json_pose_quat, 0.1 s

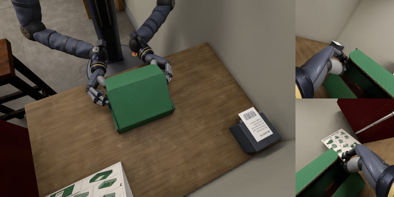R 585 -107 99, 91 38 -17, 42 -86 28, 1, tips 16 39 124, 26 58 128, 7 53 125, -10 43 56, -22 41 51. L 579 104 99, 93 -32 -17, -36 -89 -27, 3, tips 15 -38 124, 24 -58 126, 6 -53 126, -10 -43 56, -22 -42 51. Base. Camera 829 -73 631, -35 18 -92, 35 94 5
{"right": {"position": [0.585, -0.107, 0.099], "rotation": [0.037, -0.721, -0.257, -0.642], "gripper": 0.001, "thumb": [0.016, 0.039, 0.124], "index": [0.026, 0.058, 0.128], "middle": [0.007, 0.053, 0.125], "ring": [-0.010, 0.043, 0.056], "little": [-0.022, 0.041, 0.051]}, "left": {"position": [0.579, 0.104, 0.099], "rotation": [0.015, 0.730, -0.231, 0.644], "gripper": 0.003, "thumb": [0.015, -0.038, 0.124], "index": [0.024, -0.058, 0.126], "middle": [0.006, -0.053, 0.126], "ring": [-0.010, -0.043, 0.056], "little": [-0.022, -0.042, 0.051]}, "base": [0.000, 0.000, 0.000]}

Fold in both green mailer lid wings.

{"right": {"position": [0.586, -0.103, 0.091], "rotation": [0.039, -0.720, -0.267, -0.639], "gripper": 0.000, "thumb": [0.014, 0.055, 0.119], "index": [0.021, 0.041, 0.121], "middle": [0.006, 0.047, 0.123], "ring": [-0.010, 0.044, 0.055]}, "left": {"position": [0.581, 0.100, 0.091], "rotation": [0.019, 0.730, -0.240, 0.639], "gripper": 0.000, "thumb": [0.012, -0.053, 0.118], "index": [0.021, -0.046, 0.122], "middle": [0.006, -0.046, 0.122], "little": [-0.021, -0.042, 0.051]}}
